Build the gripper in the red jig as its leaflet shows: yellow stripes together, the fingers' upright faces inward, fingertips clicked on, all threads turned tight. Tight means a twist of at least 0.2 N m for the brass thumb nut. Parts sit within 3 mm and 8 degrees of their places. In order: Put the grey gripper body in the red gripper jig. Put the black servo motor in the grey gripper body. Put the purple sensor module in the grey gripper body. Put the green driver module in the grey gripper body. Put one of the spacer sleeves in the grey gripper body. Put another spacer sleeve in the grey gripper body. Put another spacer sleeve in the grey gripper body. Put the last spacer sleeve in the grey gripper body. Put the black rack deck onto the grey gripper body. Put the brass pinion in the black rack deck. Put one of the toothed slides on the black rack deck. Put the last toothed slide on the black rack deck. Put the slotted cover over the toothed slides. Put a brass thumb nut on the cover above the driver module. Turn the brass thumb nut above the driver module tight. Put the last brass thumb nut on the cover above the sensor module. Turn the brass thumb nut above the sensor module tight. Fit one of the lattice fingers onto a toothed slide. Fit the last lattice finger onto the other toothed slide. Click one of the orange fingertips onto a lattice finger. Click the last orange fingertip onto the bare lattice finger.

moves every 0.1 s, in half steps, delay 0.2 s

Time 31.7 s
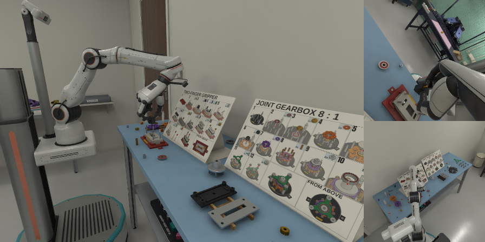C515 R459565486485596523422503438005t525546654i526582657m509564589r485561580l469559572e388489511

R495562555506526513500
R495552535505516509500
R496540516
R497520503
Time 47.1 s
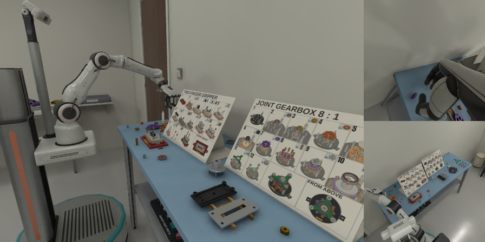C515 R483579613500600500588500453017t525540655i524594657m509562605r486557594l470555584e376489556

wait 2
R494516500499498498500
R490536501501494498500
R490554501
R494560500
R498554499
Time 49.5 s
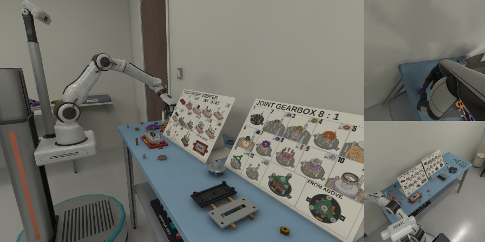C515 R481595613501600500590500456002t525547653i526581655m509561599r486557589l470556580e377491558

R499496496t501508497m500500496r500501496l500501497
R499482496m500500496r500501496l500501497
R499466496t501507497m500501497r500501496l500501497
R497452490500496500500
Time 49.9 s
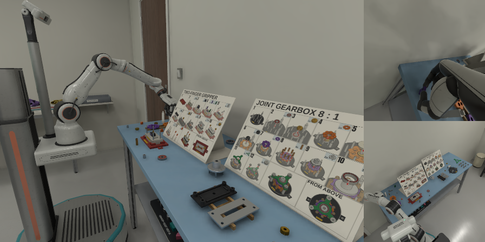C515 R481594613500600500590500456002t524548654i526581657m509561593r486558583l470558575e377491558

R493444477501492502500t501506498i501492496m500502498r499502498l500501499
R489432447501486504500i501493496
R485428419501478504500r499502499
R482428399501470504500
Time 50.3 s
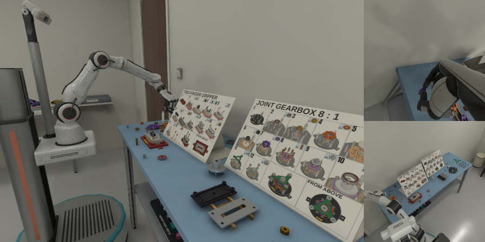C515 R480585611500600500591500458002t524548654i526581657m509563590r486559580l469559572e374487554

R479432390502468506500
R479438383500468506500
R479444383499466504500
R478450379497466503500
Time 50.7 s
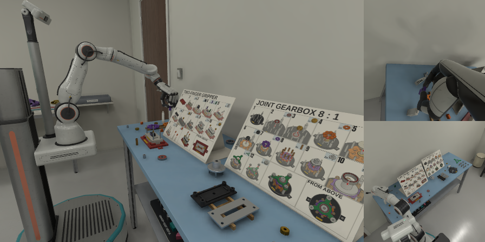C515 R477570591497600501597503478003t524548654i526580657m509564589r485561579l469560572e362476537

R475456376497466503500
R471470377496468501500
R470480373497470497500
R467490376499474496500
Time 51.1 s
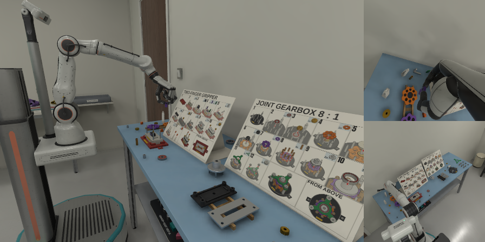C515 R473560565495600498600505503003t524548654i526580657m509564589r485561579l469560572e348471524

R464494381499478496500
R464500388501480498500
R464504390501480498500
R466516395501482498500
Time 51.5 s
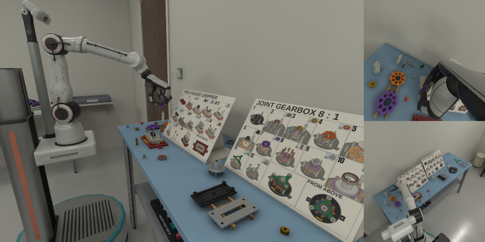C515 R465557535500600497597501525003t524548654i526580657m509564589r485561579l469560572e332470520

R467534399502482499500
R472554416502486499500
R482568443502490499500
R489568470
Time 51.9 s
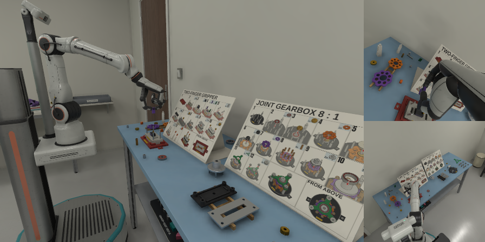C515 R459561515502600500593498537003t524548654i526580657m509564589r485561579l469560572e331470520

R496558487499498502500
R499536496
R498514501
hold
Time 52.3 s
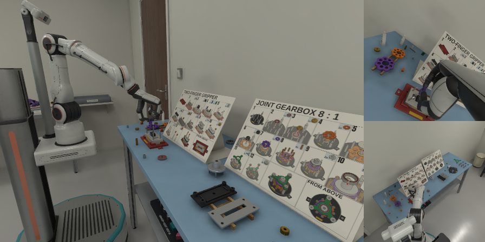C515 R457574507502600502591497541003t524548654i526580657m509564589r485561579l469560572e337470519

hold
R500500500
hold
hold
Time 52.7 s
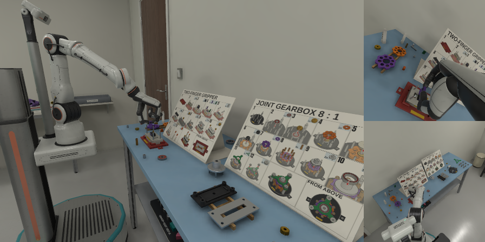C515 R456576507502600501591498541003t524548654i526580657m509564589r485561579l469560572e338470519

hold
hold
R499500502
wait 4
Rt502507497
hold
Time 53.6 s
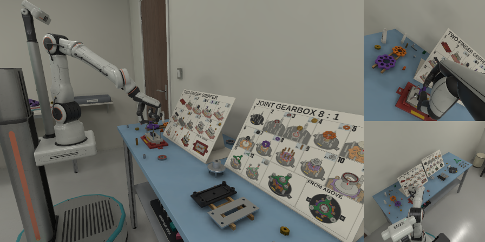C515 R456577507502600501591498541003t524548654i526580657m509564589r485561579l469560572e338470519

hold
hold
R500500500t501508498i502492496
R498504501
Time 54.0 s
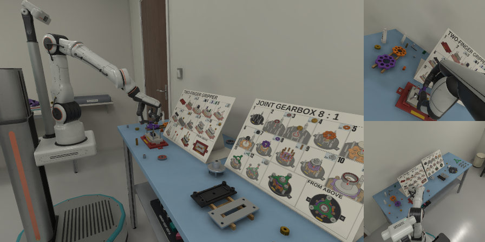C515 R456577507502600501591498541003t525548654i526580657m509564589r485561579l469560572e338470519

R498508501
R498510501499502498500
R498510501t501507498
R498508501
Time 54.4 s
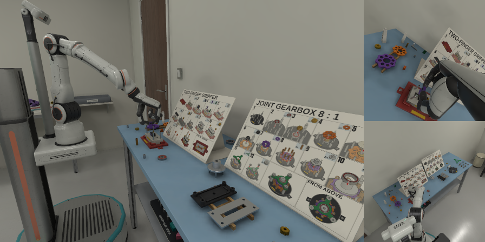C515 R456578507502600501591498541003t525548655i527580657m509564589r485561579l469560572e338470518

R498510499
R498512499t501506497i501493496
R498512501
R498510501499500498500t501506498
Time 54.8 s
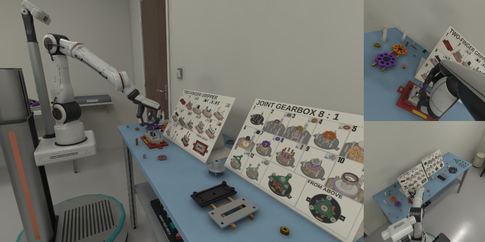C515 R456580507502600501592497540003t525547655i527580657m509564589r485561579l469560572e338470518

R498510501t502507497
R498510501t502508497i501492496
R499510502
R499510502502502499500
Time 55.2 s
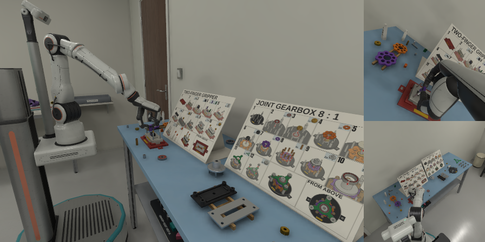C515 R456583507503600501592497540003t525547654i526580656m509564589r485561579l469560572e339470518

R498508501
R498508501
R500506500
R501506502
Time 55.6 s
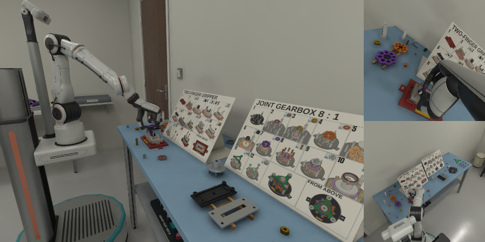C515 R456585507503600502592496539003t525548654i526580656m509564589r485561579l469560572e340471518

R498504501
R498504501
R498504501
R499506502
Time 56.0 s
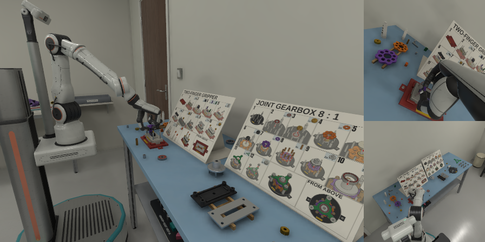C515 R456586507503600502592496539003t525547654i526580656m509564589r485561579l469560572e341471517

R499506502
R498510501
R498510501
R498510501
